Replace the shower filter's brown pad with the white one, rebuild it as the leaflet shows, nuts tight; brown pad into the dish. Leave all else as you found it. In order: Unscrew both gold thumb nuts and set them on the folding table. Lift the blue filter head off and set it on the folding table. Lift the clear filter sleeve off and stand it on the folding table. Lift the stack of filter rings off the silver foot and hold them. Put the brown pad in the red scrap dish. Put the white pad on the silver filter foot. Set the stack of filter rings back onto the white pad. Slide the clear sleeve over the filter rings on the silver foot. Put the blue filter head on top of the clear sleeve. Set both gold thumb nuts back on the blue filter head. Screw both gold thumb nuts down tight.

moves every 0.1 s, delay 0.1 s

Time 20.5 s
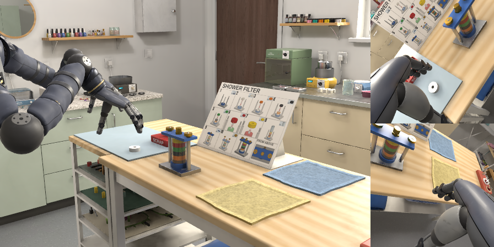C513 R449576562500600500598500519096t515488623i521606624m504606625r487607622l472604602e406558485 L424576646500600500402500481096t515512623i521394624m504394625r487393622l472396602e363559707

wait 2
Ri501500500r500489501l500498501
Ri502500500m501500500r500458494l502476507
Ri502500500m502500500r502437467l506446496
Rm502500500r503450448l507439468
Rl505462455
Rl501489465
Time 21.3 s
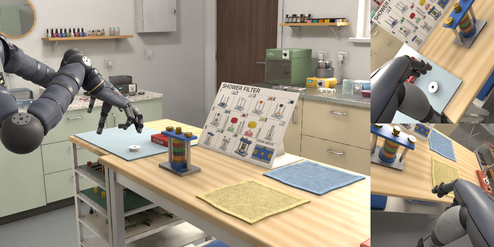C513 R449576562500600500598500519096t515488623i523605624m506606625r489543590l477549597e406558485 L424576646500600500402500481096t515512623i521394624m504394625r487393622l472396602e363559707

Rl500500486
Rr500501495l501500495
Rl501501497
Rl500501497 Li501500500r500511501l500502501
Rr500500499l500501499 Li502500500m501500500r500542494l502524507
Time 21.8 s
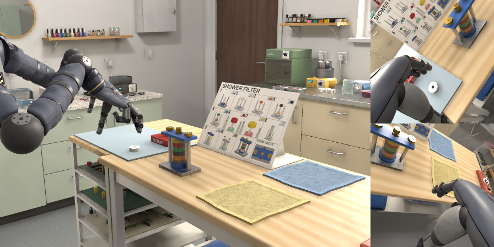C513 R449576562500600500598500519096t515488623i523606624m506606625r490540567l479538561e406558485 L424576646500600500402500481096t515512623i521394624m504394625r487393622l472396602e363559707

Li502500500m502500500r502563467l506554496
Lr503550448l507561468
Lr502523457l505538455
Ll501510466
Ll500499484
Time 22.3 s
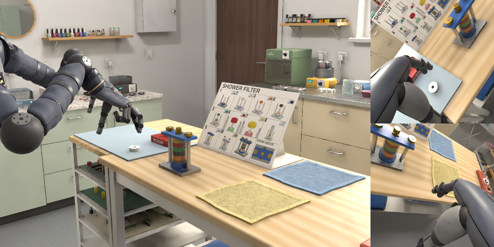C513 R449576562500600500598500519096t515488623i523606624m506606625r490541566l479539560e406558485 L424576646500600500402500481096t515512623i523394624m506394625r490460575l479462577e363559707

Lr500500498
Lr500499496l501500497 B505500500
B517500500
Lr500500498 B532500500
Lr500500499 B545500499
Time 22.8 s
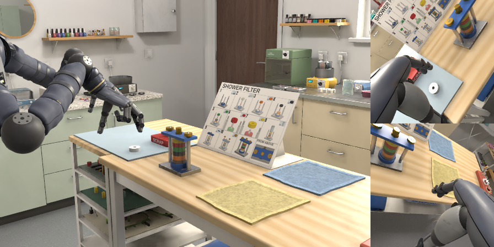C513 R451575563501600500598499519096t515488623i523606624m506606625r490541566l479539560e409558485 L425576646501600500402501481096t515512623i523394624m506394625r490460567l479461560e366559707

B553500499
B556500499
B552500500
B543500500
B530500500
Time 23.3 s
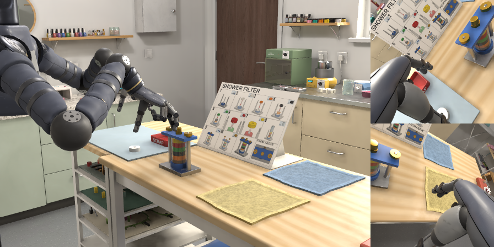C513 R479576568500600500598500519096t515488623i523606624m506606625r490541566l479539560e435558490 L454577651500600500402500481096t515512623i523394624m506394625r490460566l479461560e392559712

B514500500
hold
hold
hold
hold
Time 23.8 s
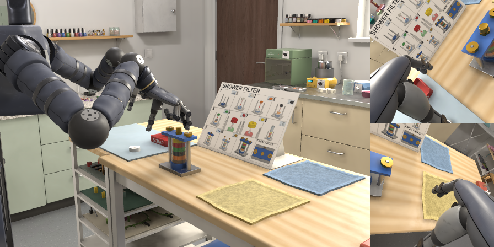C513 R485575569500600500598500519096t515488623i523606624m506606625r490541566l479539560e442558492 L460576653500600500402500481096t515512623i523394624m506394625r490460566l479461560e400559714

hold
R504500506t500507501i500489501m500493500 L505500497500505500500t500493501i501511501m500508500
R504499511t500512501i500485501m500488500 L506499493500511500500t500488501i501515501m500512500
R505499514t500512501i501487500m500488500 L509498491500517500500t500488501i500513500m500512500
R507499516t500512500i501489500m500488500 L512499490500520500500t500488500i500511500m500512500
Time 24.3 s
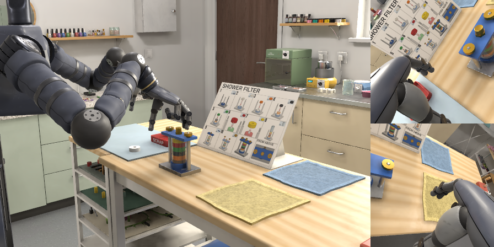C513 R487576571500600500598500519088t515495624i523595626m506600625r490541566l479539560e444558494 L462576651500600500401500488087t515505624i524405626m506401625r490460566l479461560e400558714

R510500521t500513500i500488500m500488500 L515499488499523500500t500487500i500512500m500512500
R513500526500499500500t500513500i500488500m500488500 L517499485499526500500t500487500i500512500m500512500
R514499529t500512500i500488500m500488500 L517499485500527500500t500488500i500512500m500512500
R513499530t500511500i500495500m500488500 L517499485500527500500t500489500i500505500m500511500
R514498531t500503500i500496500m500495500 L517498485499528500500t500497500i500504500m500505500
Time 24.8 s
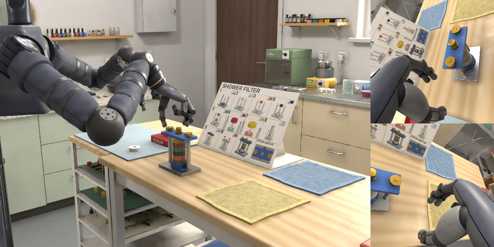C513 R492575583500600500598500520050t515514624i524577625m506581625r490541566l479539560e451560506 L470576644499600501405499531050t515486624i524423625m506420625r490460566l479461560e403556713

R514499531500499500500t500502500i500498500m500496500 L517498485499528499500t500498500i500502500m500504500
R514500530t500499500i500499500m500499500 L517499485499528499500t500501500i500501500m500501500
R513501529t501509498i499495499m500495498r500500499l500500499 L517499484499527500500t500491499i499505500m500505499r500499498l500500499
R510505524t500503500i500499500m500499500r500499500 L517500484500527500500t500497500i500501500m500501500r500499500
R508509517t500510498i500495499m500495499r500500499l500500499 L517501485500527499500t501490498i500505499m500505499r500500499
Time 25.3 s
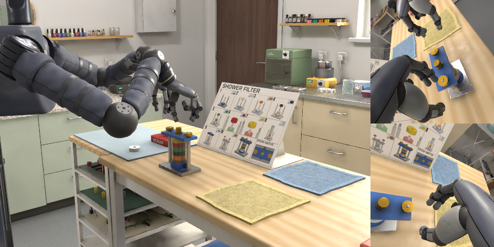C513 R500575600499600500598501521037t515520624i524572625m506572625r490541566l479539560e457559523 L479575636499600500433500574037t515480624i524428625m506428625r490460566l479461560e412555708

R506513513t499498501i500502501m500501501r500500501l500500501 L514506487500523499500t500502500i500498500m500499500r500500501
R506513512l500500501 L510513490500518500500
R503513509 L507517493500513500500
R501513504i500501500 L506518496500509500500
R500513501r500500499e498503497 L503518497500505499500
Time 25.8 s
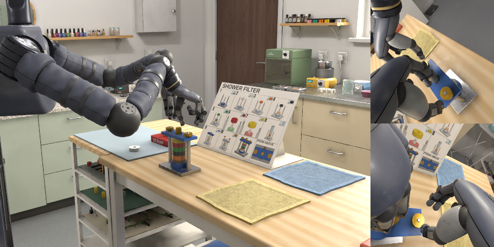C513 R503581607499600500598501521035t515522624i523572626m506572625r490540567l479539560e457561529 L486580630499600500465500594035t515478624i523428625m506428625r490460566l479461559e421555699

R500512500 L501516498500502499500
R500508500 L500510499500501500500
hold
hold
R499500500500499500500
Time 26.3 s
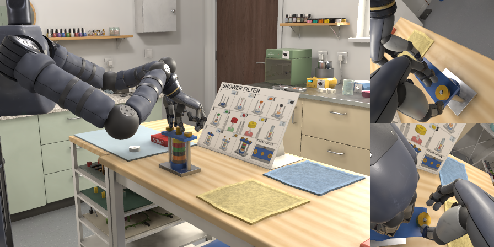C513 R503586607500600500598500521035t515522625i523572626m506572625r490540566l479539560e456562528 L487586629499600500470500596035t515478624i523428625m506428625r490460566l479461559e421557697

hold
hold
R498502499 L497503499
R496505498 L495506499
R497509499 L496510499
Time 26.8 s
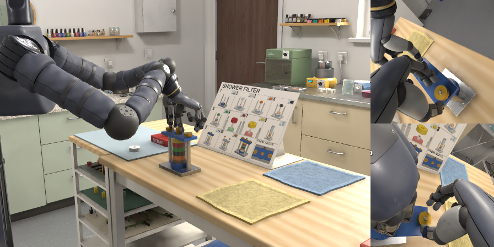C513 R503587607500600500598500522035t515522625i523572626m506572625r490540566l479539560e456562528 L486587629500600500470500595035t515478624i523428625m506428625r490460566l479461559e420558698

R499510499t500505500i500495500m500496500 L498511499t500496500i500504500m500503500
R500507500t500512500i500488500m500489500 L500508500500499500500t500489500i500512500m500511500
Rt501508498i500495499m500496499l500500499 L501504500t500491500i500509500m500506501
Rt501500500i500497500m500498500 Lt500493499i500503499m500502499r500500499
R500500500500496500500t501510497i499494498m500496498 L500501500500496500500t501484495i499506497m500504497r500500497l500499498
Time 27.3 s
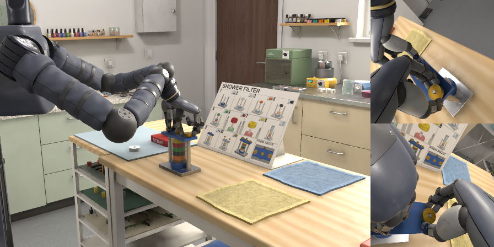C513 R502590607500600500598501522024t515526624i524566626m506566625r490540566l478539560e455564527 L485590629500600500469500595023t515473625i524435626m506435626r490460566l479461559e419560698

R500500500500477500500t502521494i499488497m500490497r500500497l501500498 L500501500500478500500t503474490i498511496m500510495l501500497e488515499
R500500500500457500500t503532488i498483494m500486494l501500497 L500500500500458500500t503472489i498513495m500511495r500500497l501500497e481529494
R500500499501448500500t503532488r500500497 L500500499500448500500t504472489i498516495m500513495r500500497l501499498
R500500499501448500500m499487494r500500497l501500497e504483480 L500500498500447500500r500500497l501500498
R501500500501449500500m499486494r500500497 L501500499501449499500r500500497l500500498e498518481
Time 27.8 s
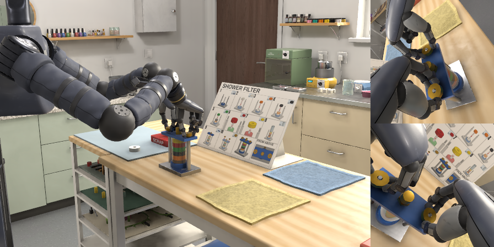C513 R502590607500600499568501574020t515529624i525564625m506564625r490540562l479539556e455561518 L485591629499600500421499561020t514470624i524435625m507436624r490460562l479460556e413568697

R501500500501450501500r500500497l500500498 L501500499501450499500t506472489r500500497l500500498
R501500499501451501500t502525491i497487496m500489496l500500498 L501500499500450500500t505477492i497512496m499510496e511512471
R501500500501449500500t501510498i499495499m500496499r500500501l501500500 L501500499500448500500t502491498i499504499m499504499r500500501l501500500
R501500500500447500500t500499500i500501500m500501500l500500501 L501500499501447500500t500501500i500499500m500499500l501500501e520506459
R501500500500475500500t499498500i500501500m500502500 L501500499501476500500t500502500i501498500m501498500
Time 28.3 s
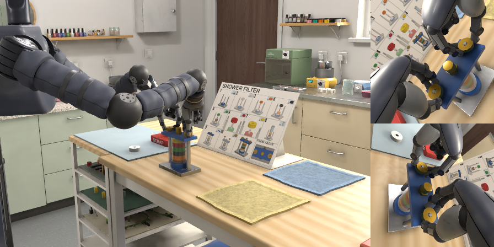C513 R502590607500600500482500598021t516528624i524565626m505564625r491540560l479539554e460553522 L485590629500600499404500473021t513472624i524435625m506436624r490460560l479460554e415575683

R501500500500518501500t499497500i500502500m500503500l500500501 L501500500501518500500t500502500i500497500m501497500l500500501
R499500499500545500500t499497500i500503500m500504500 L500500500501545500500t501501500m500497500
R498500500500552500500i500502499m500502500e482526478 L499499500500552500500
R498500501500553500500e477539496 L499499500499553500500t500500499m500500499
R500500501500553500500m501500500r500500502l500500502e481534506 L500500502499554500500m500501500
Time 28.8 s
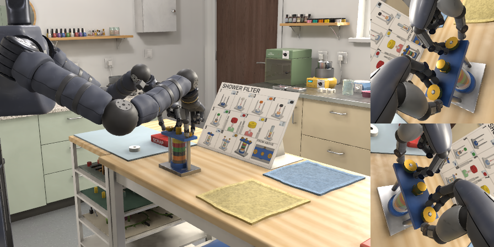C513 R502590607500600500528501596029t515524624i525569625m505568625r491540561l479539555e457557518 L485591628499600501402499520028t513475624i524432625m507432624r490460561l479460555e414573689

R501500501500553499500t500503500i499498500m501498500r499500505l500500504 L501500502499554500500t502497500i499502500m500500501r500500505l500501505
R501500501499554499500t500506499 L501500501499554500500t502498500i499501500m499499501
R500500501499555500500t500502500i499499500m500499500 L500499499499555500500t502490498i499505499m499503499r500499502l500500502
R500499501500528500500t501506499i499498500m500498500 L501499499498528500500t502479494i499509498m499509497r500499498l501499498
R500500501500484500500t503517495i499493498m500493497r500501498l500500498 L501499499499484500500t502471490i498513496m500512496r500500497e492515494
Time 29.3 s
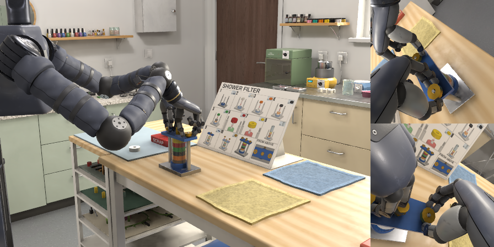C513 R502590607500600501594500533027t514525624i524568625m506567625r490540566l479539559e451569526 L485591629500600501459499591024t516473624i524434625m506434624r490460565l479461558e416563698

R500501499499455500500t503528490i499488496m500488495r500500497 L500500499500455500500m500509496r500500497l501499497
R501500498500447500500t503530489i499488496m500488495l501500497 L500500498500447500500t503473490i498515495m500511496r500500497e487522491
R502500499500446500500m499488495r500500497 L501500498500446500500l500500498
R502500500500446500500t500527490i498488497m499487495r500500497l501501498 L502500499500446500500t504474490i498514496r500500497l500500498
R502500500501446500500t499522492i498491497m500489496l500500498 L502500499500446500500t503480493i498510497m500508497
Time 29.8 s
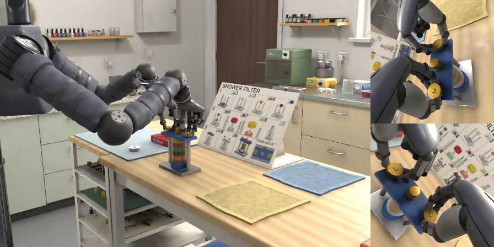C513 R502590607500600499542501591020t518529624i524564624m506565624r490540562l479539556e453564520 L485591629499600500406499534020t514471624i524435625m506435624r491459560l479460555e412572693

R502500500501445501500t499510498i499496499m501496499r500500501l501500500 L502500499500445500500t501491498i499504499m500503499r500500499l500499500e516509465
R502500500501444501500t500499500i501500500m501501500l500499501 L502500499501444500500t499500500i500499500m500499500r500500502l500500501
R502500500501472500500t500498500i501502500m500502500 L502499500501472499500t500501500i500498500m500498500r500500502
R501500500500515500500t500498500m500502500l500500501 L501500500501515500500t501501500i500496500m500497500
R499500500500544500500e485519474 L500500500501545500500i500498500
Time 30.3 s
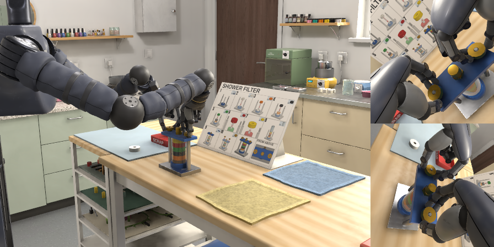C513 R502590607500600500473500596025t518527624i525567625m507567625r490540562l479539556e460556529 L485590629500600499406500465026t513475624i524433625m506434624r491460560l479460554e418577678

R498500501500554500500e478532483 L499500501500555500500t501499499m500499500
R500500501500556500500i499499499m500500499e479531494 L499499501499556500500i500501500m500501500
R501500501500556500500 L500500501499556500500m500501500
R500500501500555500500t497499500i499499501m500498501r500500503l500500503 L501499501499556500500t501498501i500502501m500502502r499500506l500501505
R500500501500555500500t498506499i499500501m500499501 L501499500499556500500t501496500i500501500m500500501r499500505
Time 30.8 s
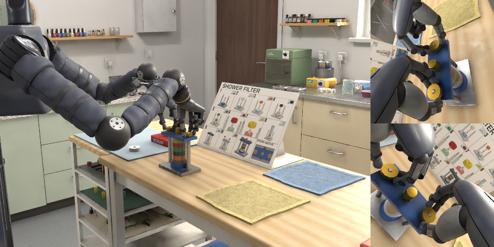C513 R502590607500600500565500576027t518526624i524567624m507568624r490540563l479539557e451568522 L485591629499600501419499558026t514474623i524433625m506433624r491460561l479460555e413569695

R500500500500553500500t499518495i499494499m499494498r500501500l501500500 L501499500498553500500t502484496i499507498m500506498r500500501l500500502e516480501
R499500501499519500500t502529490i499489496m499489495r500500497l501500497 L500499499498519499500t502474491i498512496m499511495r500500497l501500497e504500495
R500500502499474500500t504530489i499489496m499489495r500500497 L501499500499474499500t502473490i498512497m499511495l501499497e488520493
R500500501499449500500t506528489i499487496m500489496r500500497l501500497 L500499499500449500500t502472489i498513496m499513495r500500497l501499498
R500500500500444500500r500500497 L501499499500444500500m500514495r500500497l501499498
